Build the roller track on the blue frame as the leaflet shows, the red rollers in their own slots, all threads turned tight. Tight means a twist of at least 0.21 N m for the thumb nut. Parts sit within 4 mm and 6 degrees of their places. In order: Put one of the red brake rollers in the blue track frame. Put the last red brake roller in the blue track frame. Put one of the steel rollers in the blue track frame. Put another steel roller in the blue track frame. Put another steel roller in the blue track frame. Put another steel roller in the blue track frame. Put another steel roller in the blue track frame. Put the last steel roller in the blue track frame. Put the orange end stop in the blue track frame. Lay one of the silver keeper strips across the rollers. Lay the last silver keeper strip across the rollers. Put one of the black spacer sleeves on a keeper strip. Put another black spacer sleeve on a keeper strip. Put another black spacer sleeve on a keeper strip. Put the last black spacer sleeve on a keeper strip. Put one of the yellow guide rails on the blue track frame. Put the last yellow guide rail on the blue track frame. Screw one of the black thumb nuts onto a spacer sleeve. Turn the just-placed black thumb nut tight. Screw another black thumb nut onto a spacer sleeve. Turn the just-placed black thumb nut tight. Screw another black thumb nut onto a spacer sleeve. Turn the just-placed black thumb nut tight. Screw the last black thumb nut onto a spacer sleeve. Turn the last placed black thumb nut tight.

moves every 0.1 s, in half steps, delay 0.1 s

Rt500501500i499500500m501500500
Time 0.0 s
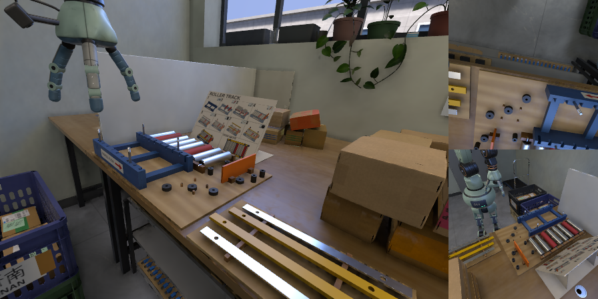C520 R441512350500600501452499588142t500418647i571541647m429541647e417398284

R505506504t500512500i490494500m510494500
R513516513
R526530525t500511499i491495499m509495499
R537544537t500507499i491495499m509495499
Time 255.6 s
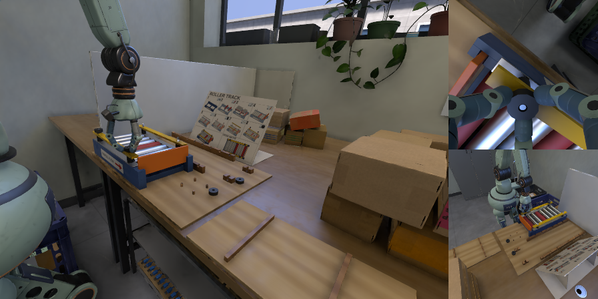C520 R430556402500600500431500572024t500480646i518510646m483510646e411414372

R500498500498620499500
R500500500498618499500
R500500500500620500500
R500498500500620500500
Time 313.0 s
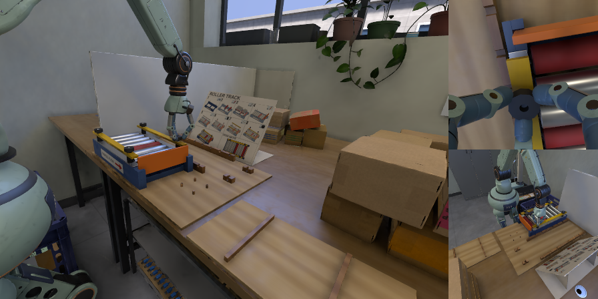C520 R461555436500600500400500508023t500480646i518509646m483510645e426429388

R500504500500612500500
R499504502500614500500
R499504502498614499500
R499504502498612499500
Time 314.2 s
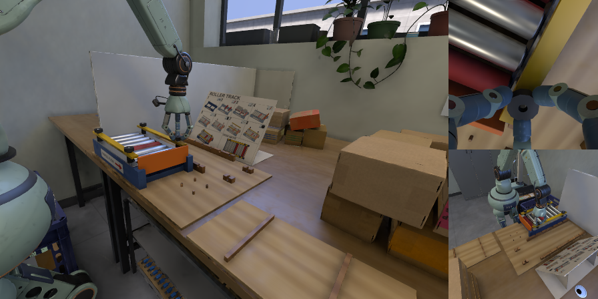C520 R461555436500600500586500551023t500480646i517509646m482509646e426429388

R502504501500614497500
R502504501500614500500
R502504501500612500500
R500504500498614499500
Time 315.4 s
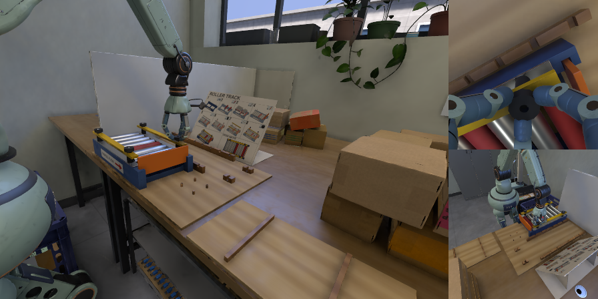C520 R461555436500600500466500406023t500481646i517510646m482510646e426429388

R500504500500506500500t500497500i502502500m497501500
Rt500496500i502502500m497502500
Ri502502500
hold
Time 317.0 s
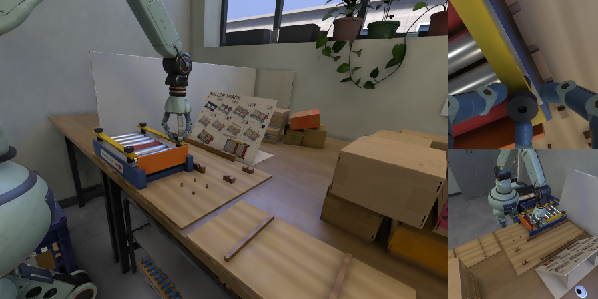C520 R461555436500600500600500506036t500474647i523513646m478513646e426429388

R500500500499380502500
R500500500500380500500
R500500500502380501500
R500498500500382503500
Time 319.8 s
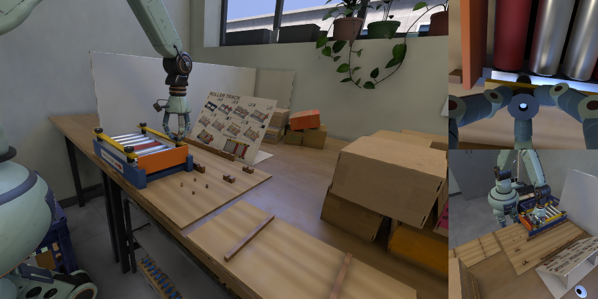C520 R461555436500600500478500598023t500480646i517510646m483510646e426429389

R499500502500618500500
R500500500498620499500
R500500500498618499500
R499500502500618497500i489494494m511493494
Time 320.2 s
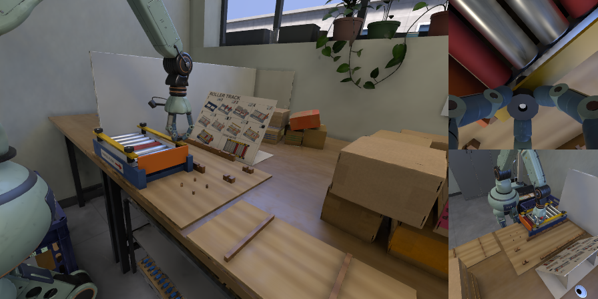C520 R461555436500600500562501578023t500480646i517510646m483509646e426429389

R500500500500618497500
R500500500501620498500
R499500502500620500500
R499500502500620500500
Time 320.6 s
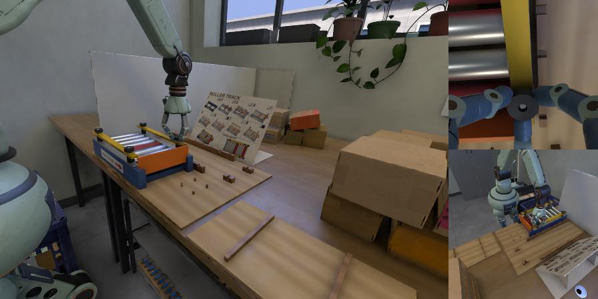C520 R461555436500600500600500501023t500481646i517510646m482510646e426429388

R502500501498618499500i489493494m513492493
R502500501498618499500
R500500500500618497500
R500500500500618497500
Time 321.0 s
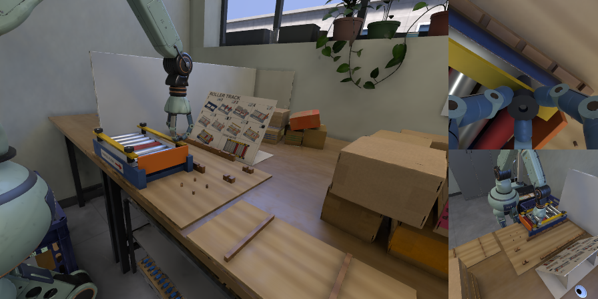C520 R461555436499600500563500422023t500481646i517510646m482510646e426429388

R502500501498618499500
R502500501498618499500
R500500500500610497500t500508497i491494496m509493496
R500498500501570498500t500503499i497498499m503498499
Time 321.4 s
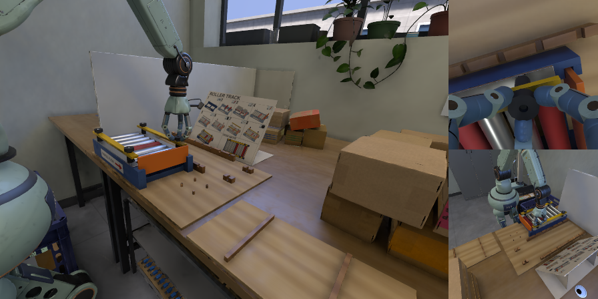C520 R461555436500600500480500402023t500481646i517510646m482510646e426429389

R502498501500526500500t500499500i501500500m499501500
R502500501t500497500i502502500m497501500
Rt500496500i503502500m497501500
R500500500500500500500
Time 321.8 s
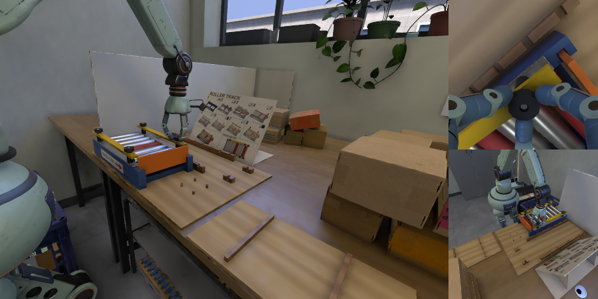C520 R461555436500600500460500409028t500479646i519512647m480512646e426429388

Rt500498500
R498500499500492500500t500498500
R500500500500450500500t500498500i501500500
R500500500500406500500i501500500m499501500
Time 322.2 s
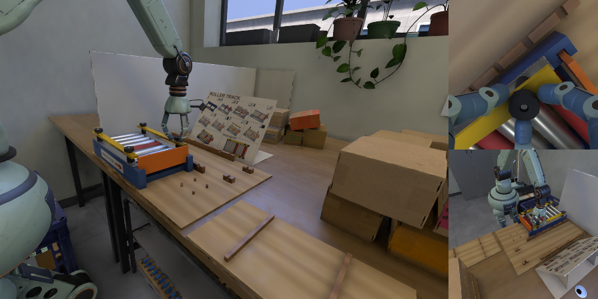C520 R461555436500600500466500406033t500476646i521513647m479512646e426429388

R500500500500386503500t500499500i501500500
R500500500500382503500
R500500500502380501500
R500500500502380501500
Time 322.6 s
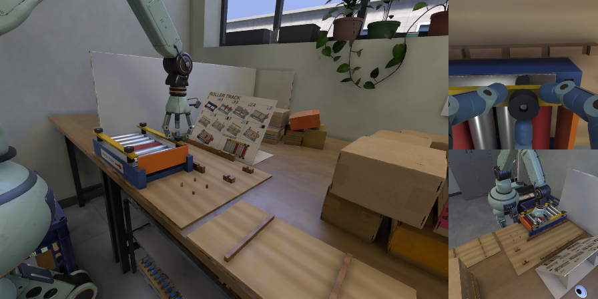C520 R461555436500600500549500413035t500474647i522513647m478513647e426429388

R500500500502382501500
R500500500500382500500
R500500500500382500500
R500500500500382503500
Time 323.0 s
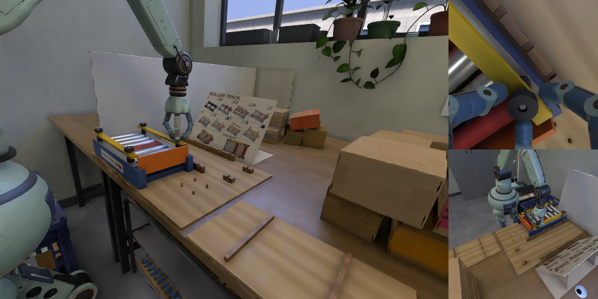C520 R461555436500600500599500484035t500474647i522513647m478513647e426429388

R500500500500380503500
R500500500502382501500
R500500500502382501500
R500500500500380500500
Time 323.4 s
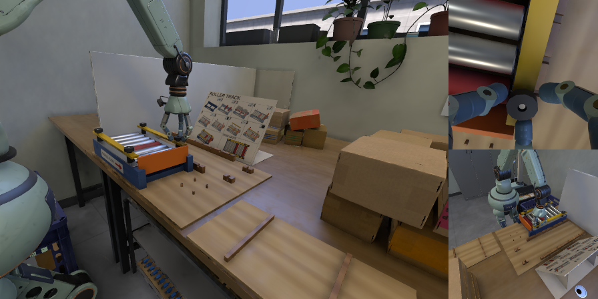C520 R461555436500600500574500567035t500474647i522513647m478513647e426429388

R500500500500382500500
R500500500500380500500
R500500500500382503500
R500500500500382503500
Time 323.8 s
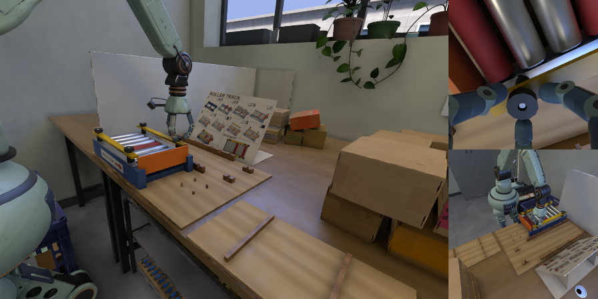C520 R461555436500600500494500600035t500474647i522513647m478513647e426429388

R500500500500380500500
R500500500500380500500
R500500500502380501500
R500500500502382501500
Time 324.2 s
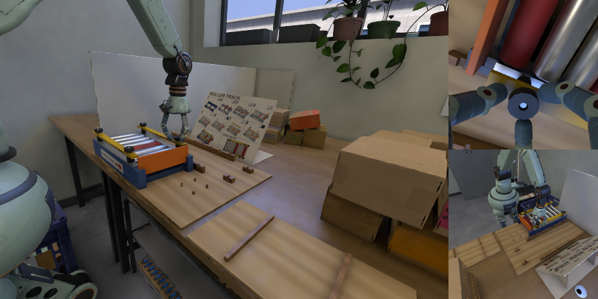C520 R461555436500600500418500557035t500474647i522513647m478513647e426429388

R500500500500382500500
R500500500500382500500t500505500i495497500m504497500
R500500500502382501500
R500500500502390501500t500505500m504497500
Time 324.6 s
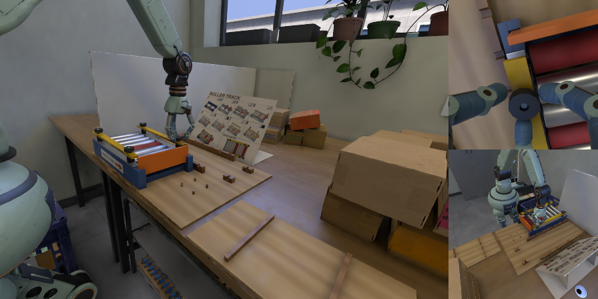C520 R461555436500600500404500472031t500477647i520512647m479512647e426429388

R500500500500432500500t500501499i498499499m501499499
R500500500500486500500t500503498i494495496m505497497
R500500500500548500500t500507496i489493494m510495495
R500500500498596499500t500506498i491494496m508496497
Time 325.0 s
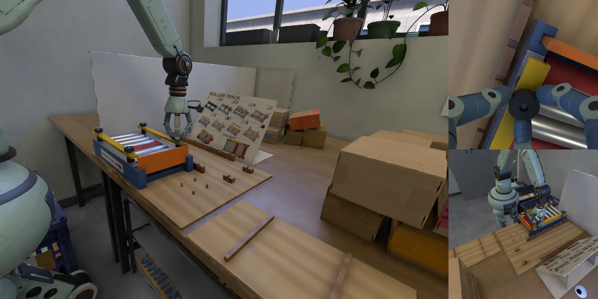C520 R461555436500600500419500442026t500479646i518511646m482510646e426429388

R500500500498616499500t500506498i490495496m507495497
R499498502498620499500t500507498i488495495m508494496
R500498500500618500500t500508497i487495494m509493495
R502500501501618498500i486494493m510493495
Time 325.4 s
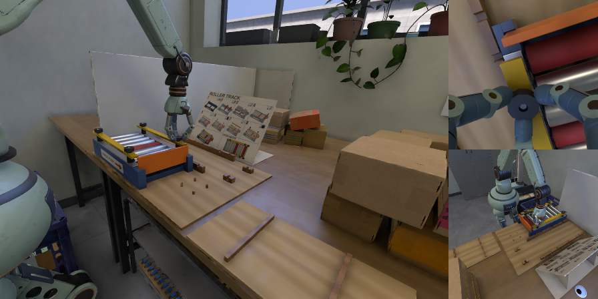C520 R461555436500600500401500512024t500480646i518510646m483510645e426429389

R502500501498618499500
R499500502498620499500t500508496
R502500501498620499500i486495494
R502498501500620500500
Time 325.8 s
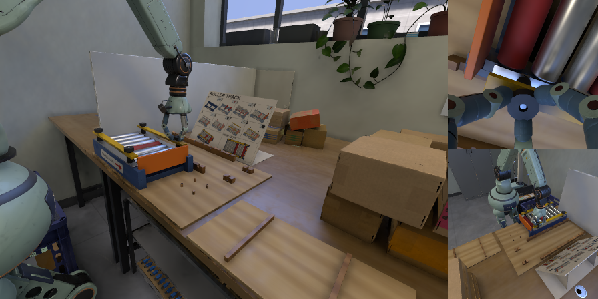C520 R461555436500600500457500590024t500480646i518510646m483509645e426429389

R500498500501618498500
R500500500500618497500
R500500500498618499500
R502500501500620500500
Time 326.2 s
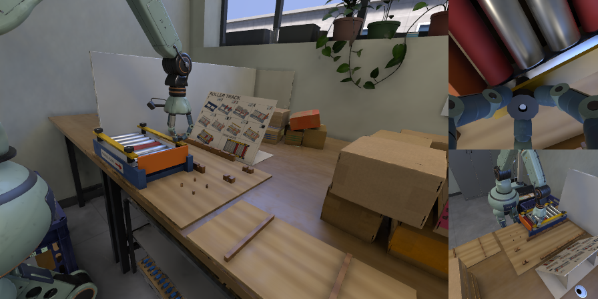C520 R461555436500600500543500590024t500480645i517510646m483509645e426429389

R500500500500618500500
R500498500500620500500
R500500500498620499500
R500500500498620499500
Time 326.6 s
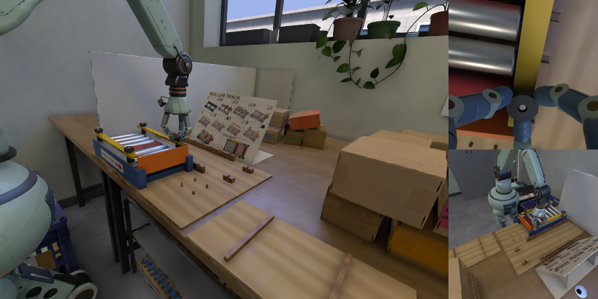C520 R461555436500600500597500522024t500480645i517510646m482509646e426429389

R500498500500618497500
R500500500500620497500
R500500500500618500500
R500498500500620500500
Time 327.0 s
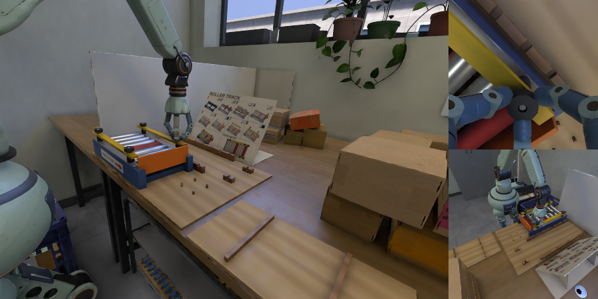C520 R461555436500600500579500438024t500480645i517511646m482509646e426429389

R500500500498618499500
R499500502500618497500
R499498502500618497500
R499498502500612500500t500506498i491496496m508495496
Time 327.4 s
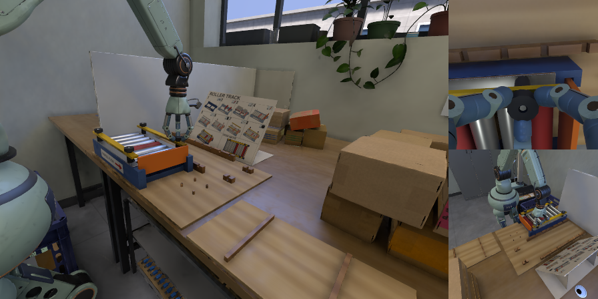C520 R461555436500600500501500400024t500481645i517511646m482510646e426429389

R499500502500570500500t500502500i497498499m503498499
R500500500500526500500t500499500i501500500m499500500
Rt500496500i502501500m497501500
hold
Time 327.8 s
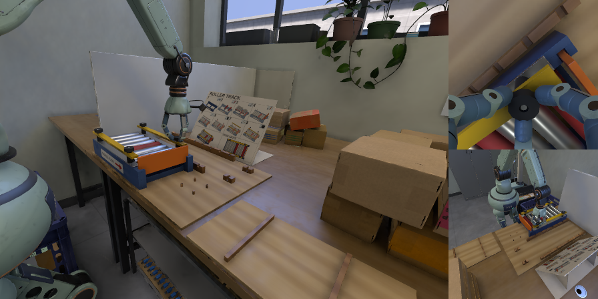C520 R461555436500600500459500409026t500479646i519511647m482511646e426429389

hold
Rt500500499
R500500500500492500500t500501500
R500500500500452500500
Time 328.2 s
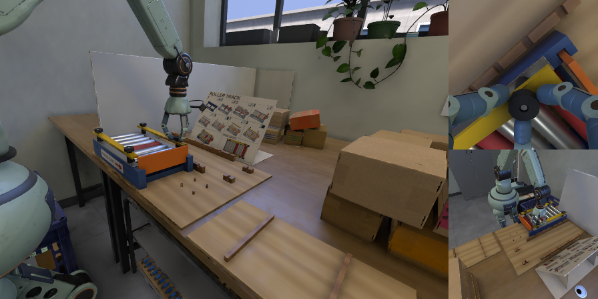C520 R461555436500600500460500408030t500477645i520512646m480511646e426429389

R500500500500406500500
R500500500500384500500t500499501i502501500m499501501
R500500500502382501500t500498501m498501501
R500500500502380501500t500498501i502501500
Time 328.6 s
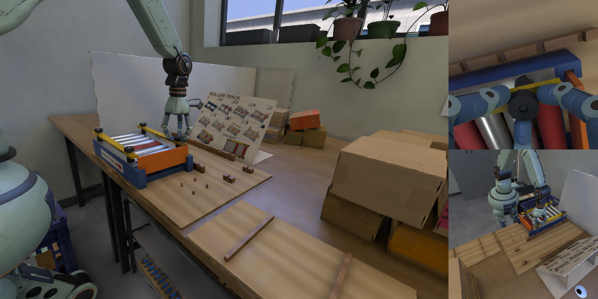C520 R461555436500600500528500404031t500477646i520512646m479512646e426429389

R500500500502382501500t500498500m499501500
R500500500499382502500i501500500
R500500500499380502500
R500500500502380501500t500499500
